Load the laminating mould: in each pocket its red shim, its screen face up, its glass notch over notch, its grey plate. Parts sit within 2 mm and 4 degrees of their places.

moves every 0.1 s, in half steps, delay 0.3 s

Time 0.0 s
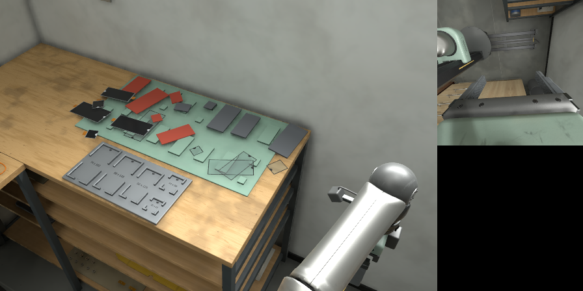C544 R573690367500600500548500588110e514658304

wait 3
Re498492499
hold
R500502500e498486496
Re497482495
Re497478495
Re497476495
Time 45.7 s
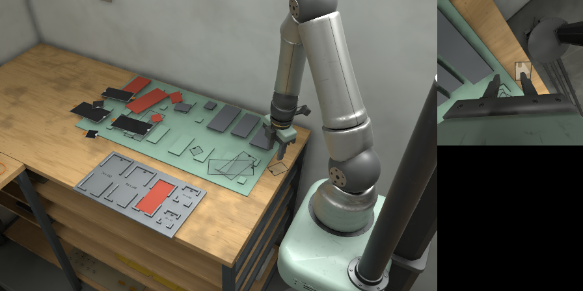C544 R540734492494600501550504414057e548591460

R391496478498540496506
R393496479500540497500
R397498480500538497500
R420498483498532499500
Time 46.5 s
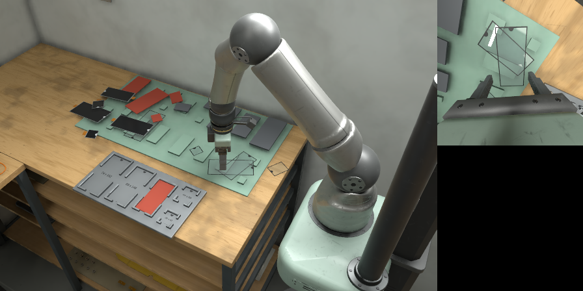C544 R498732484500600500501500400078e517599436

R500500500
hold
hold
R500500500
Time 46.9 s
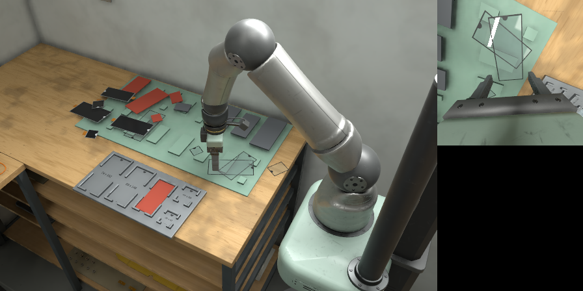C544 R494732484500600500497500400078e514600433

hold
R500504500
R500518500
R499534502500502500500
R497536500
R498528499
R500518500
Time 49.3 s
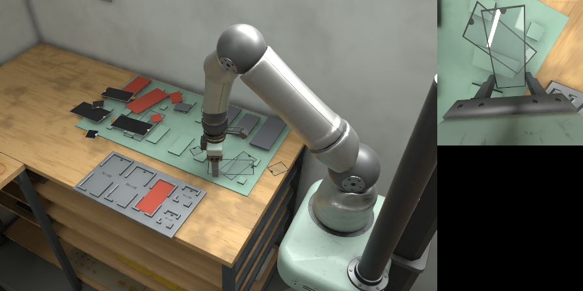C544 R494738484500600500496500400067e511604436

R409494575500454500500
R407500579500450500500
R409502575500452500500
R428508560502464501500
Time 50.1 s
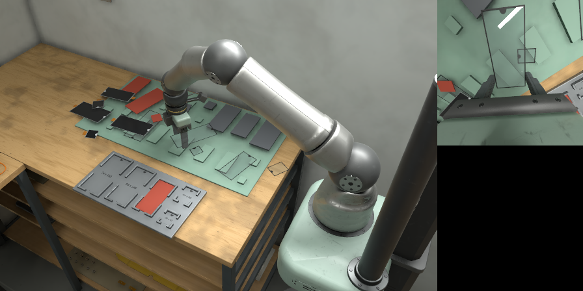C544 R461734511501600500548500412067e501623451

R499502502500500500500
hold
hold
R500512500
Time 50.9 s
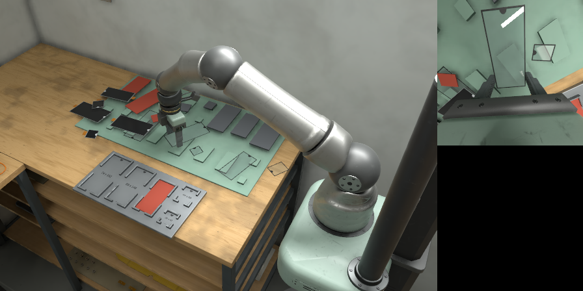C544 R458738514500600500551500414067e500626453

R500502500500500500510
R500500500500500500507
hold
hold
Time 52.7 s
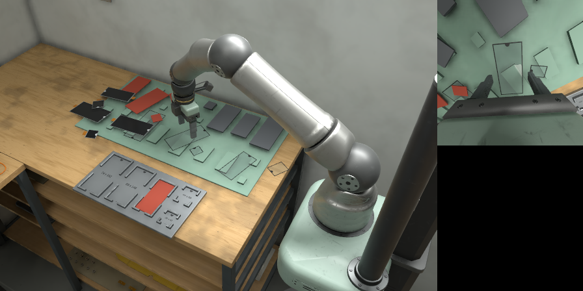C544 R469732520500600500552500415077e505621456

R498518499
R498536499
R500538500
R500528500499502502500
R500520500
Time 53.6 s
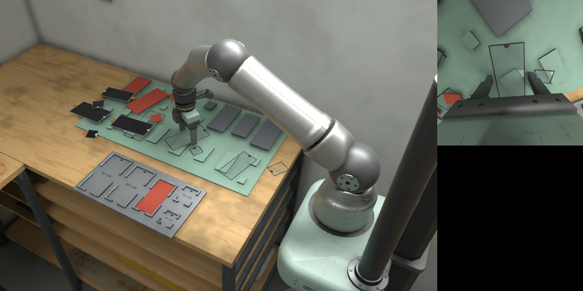C544 R469740521500600500551500414077e503625458

R500500500500500500487
hold
hold
hold
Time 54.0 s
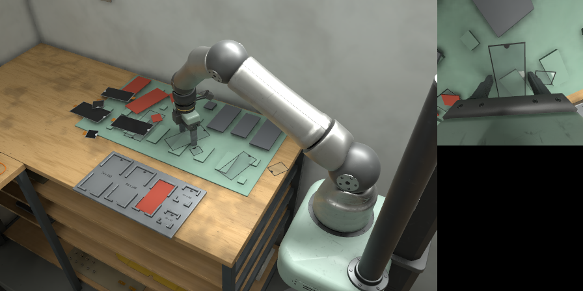C544 R469741521500600500552500414077e503626458

hold
R500500500500500500495
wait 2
R503484500
R509470502
R535464511500494500500
R566466521500486500500
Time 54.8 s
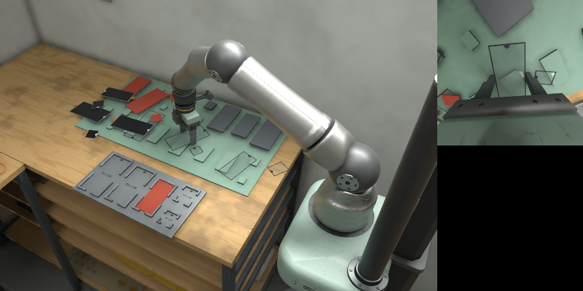C544 R469741521500600500552500414067e503626459

R591478528500476500500
R604494531500468500500
R605500533498466499500
R608500532498464499500
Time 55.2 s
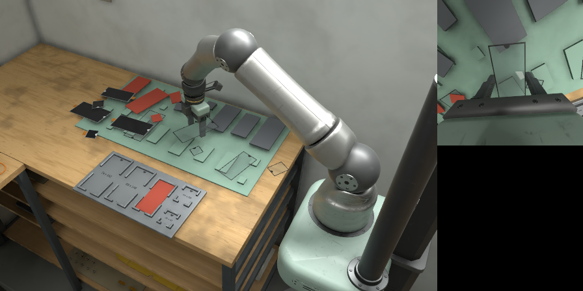C544 R480733524500600500558500419067e508619459

R607500531500464500500
R600500530500468500500
R579504524500476500500
R556508517500486500500
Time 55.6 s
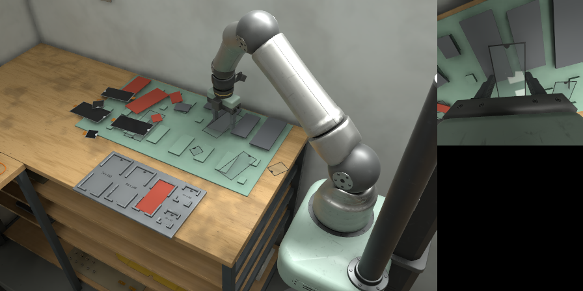C544 R507733532500600500580500440067e524611469

R534508510500494500500
R515506504
R504504501
R502502501
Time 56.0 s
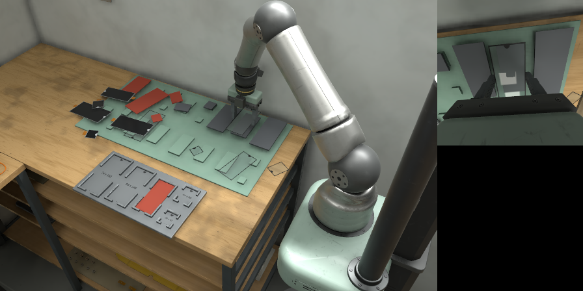C544 R520734535500600500587500450067e531610474

hold
hold
hold
R500512500501498498500
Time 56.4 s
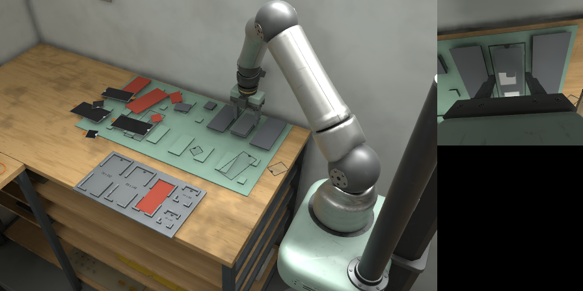C544 R521735536500600500587500451067e532610475

R499522502
R499522502
R502514501
R500506500
R498502499500500500510
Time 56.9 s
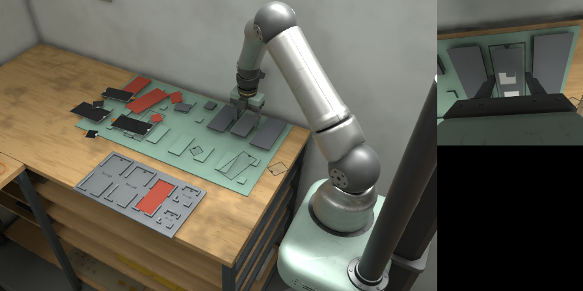C544 R521738536500600500587500451067e531612476

R500500500500500500507
hold
hold
hold
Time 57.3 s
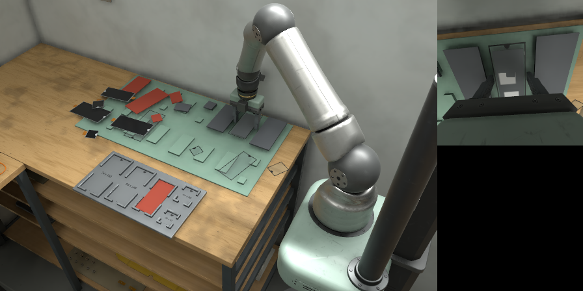C544 R521739536500600500587500451077e531613477

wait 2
R501486496
R505472488500498500500
R517468460500486500500
R532474430500470500496
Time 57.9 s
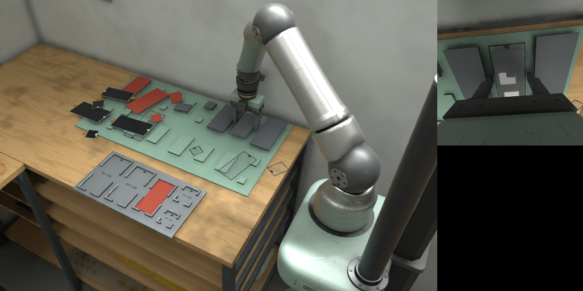C544 R521739536500600500587500451074e531613477

R544486409500452500500
R550496399500438500500
R548500395498432499500
R548500395498432499500
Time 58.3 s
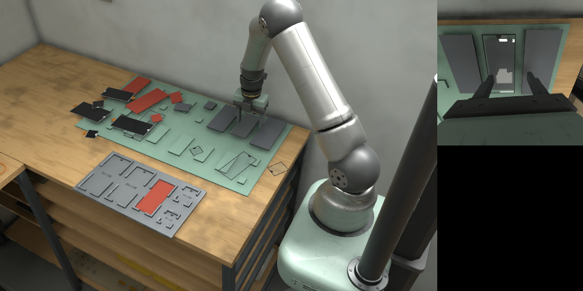C544 R525733527500600501592500462070e535604471

R550500396498434499500
R547500402498438499497
R536504421499454502500
R526508444499472502500
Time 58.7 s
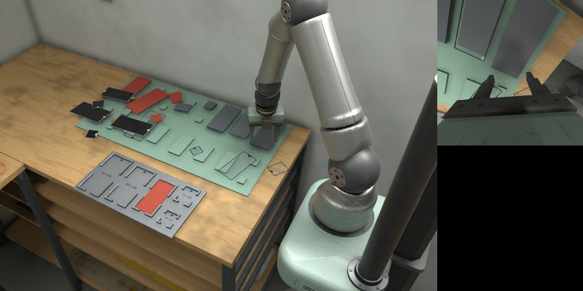C544 R537733501500600501598500518070e549592462

R515508466498486499500
R506506484
R502504494
R501502498500500500500
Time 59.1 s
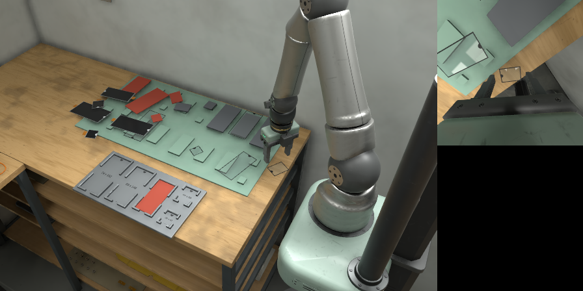C544 R544734485500600500588500547067e554589460

hold
R500500500
hold
hold
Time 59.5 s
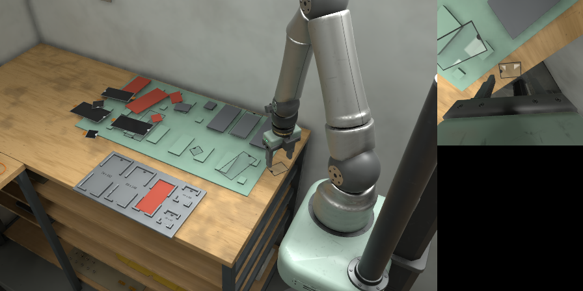C544 R545735484500600500588500548067e553589460

R502518501
R502536501
R502538501
R500530500
R500520500
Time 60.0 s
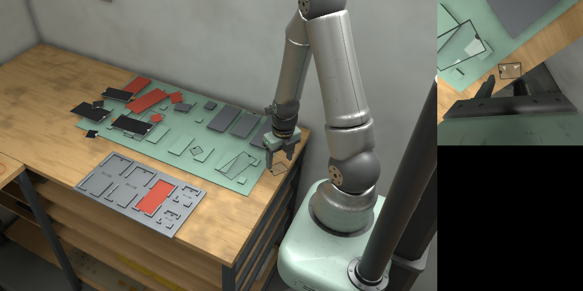C544 R545737484500600500588500548067e553590462

R500512500
hold
hold
R500502500500500500492
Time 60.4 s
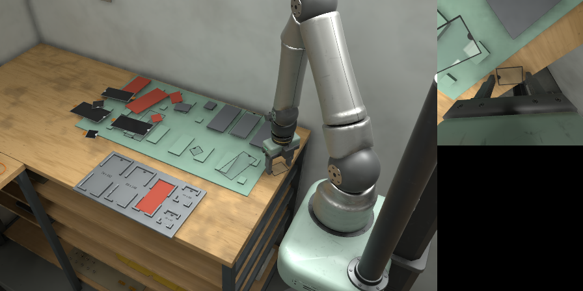C544 R545743484500600500588500548067e551595469

hold
hold
hold
hold
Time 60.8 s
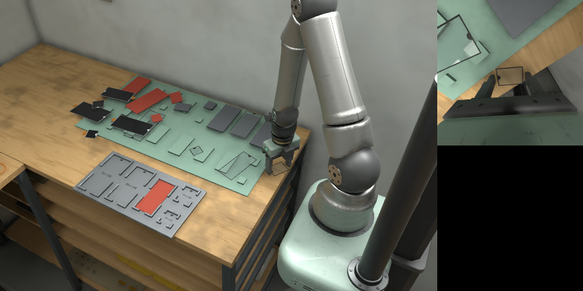C544 R545744484500600500588500548059e551596469

hold
R512500507
R523500513
R529500516
R527500514
R521500512
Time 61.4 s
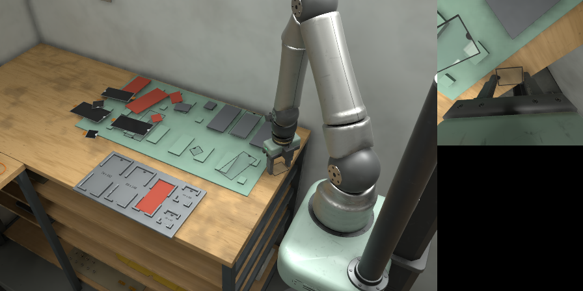C544 R546744485500600500588500548059e552596470

R514502509500502500500
R506500505500516500500
R502500501500532500500
R500500500500544500500
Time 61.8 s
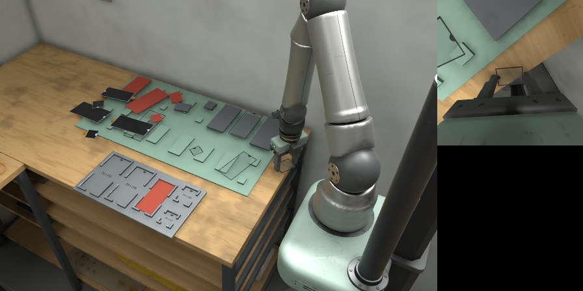C544 R552744488500600500588500548059e556596472

R498500499500554500500
R498500499500558500500
R500500500498558499500
R500500500500558500500
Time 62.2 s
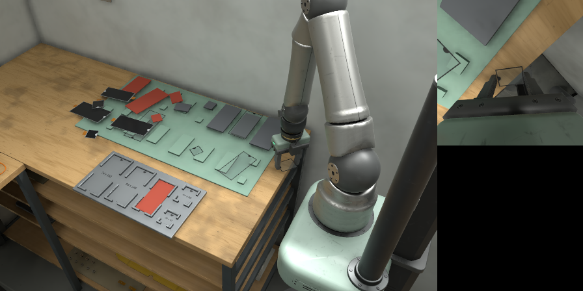C544 R553744488500600500596500528059e557596472

R497502500500556500500
R500500500500552500500
R500500500500544500500
R500500500500530500500
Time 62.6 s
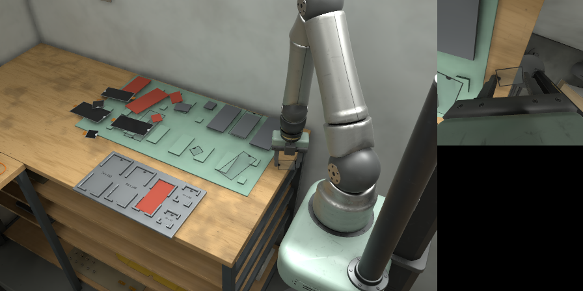C544 R552744488500600500598500483059e555596471

R500500500500518500500
R500500500500510500500
R500500500500502500506
hold
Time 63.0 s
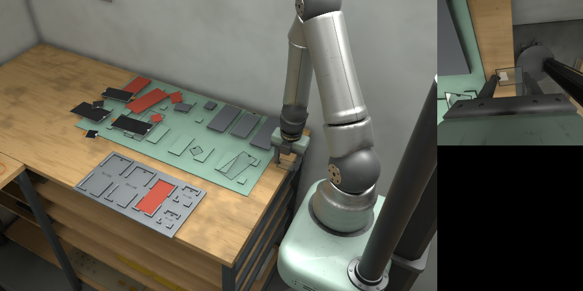C544 R552744488500600500587500451059e553596471

hold
R500488500
R500474500
R500468500
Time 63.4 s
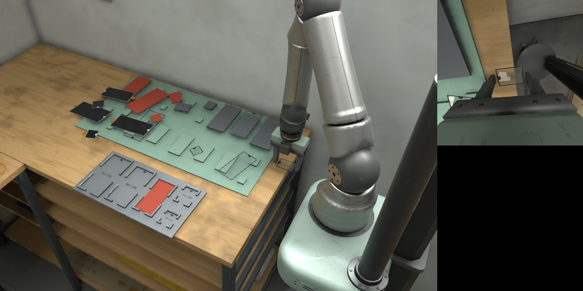C544 R552744488500600500585500448065e553596471

R500468500500500500503
R500476500
R500486500
hold
